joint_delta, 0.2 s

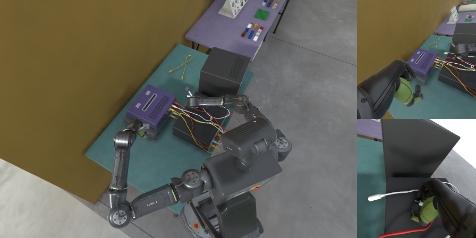R joints 82 3 -107 58 59 -93 151, 605 -97 118, 27 2 -96, 9 -100 1, 10, tips 17 29 107, 18 65 108, 7 43 71, -10 40 61, -21 39 56. L joints 78 95 -49 119 107 -71 36, 381 337 418, -1 -42 -91, -100 1 0, 11, tips 18 -29 106, 17 -65 107, 6 -43 74, -10 -40 66, -21 -39 60. Torso joints 451. Base. Camera -155 361 1391, 48 -18 -86, -36 -93 0

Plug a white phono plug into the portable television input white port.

R499499500497500501499501t500500499i500501500m500500503r500501503l500501502 L500500500500500500500501t500500500i500500500m500500500r500500499l500500500 B500500500
